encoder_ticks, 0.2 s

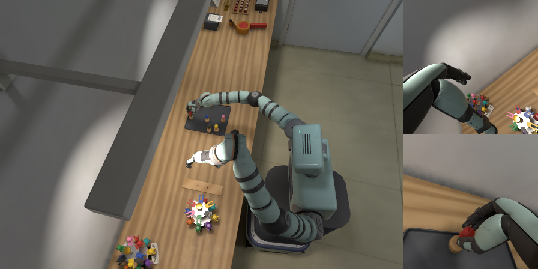R joints 62 64 -57 54 80 -48 66, 672 -489 62, 18 23 -96, 80 -60 1, 16, tips 13 24 104, 18 50 105, 3 54 105. L joints 151 46 -83 49 149 -131 85, 487 111 641, 0 0 -100, -100 0 0, 81, tips 13 10 103, 18 -89 104, 3 -90 105. Torso joints 224. Base. Camera 405 470 1498, 11 -49 -87, -99 -11 -6
2753,2775,1395,2663,2958,1507,2797,16,13,24,104,18,50,105,3,54,105,3762,2568,1109,2609,3742,562,3012,81,13,10,103,18,-89,104,3,-90,105,224,0,0,2048

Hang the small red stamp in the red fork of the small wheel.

2759,2790,1398,2687,2965,1488,2807,0,14,31,103,18,47,104,3,51,104,3763,2569,1109,2611,3743,562,3012,81,13,10,103,18,-89,104,3,-90,105,224,0,0,2048
